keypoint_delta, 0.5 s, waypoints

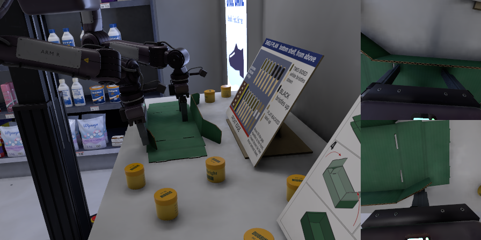R -133 356 826, 14 99 2, 9 0 -100, 0. L -20 374 1102, 1 100 0, 9 0 -100, 110. Base. Camera 389, -3 34 94, 100 8 0

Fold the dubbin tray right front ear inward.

R546502575478502501479502492 L499511499498501496500500506 B500500500
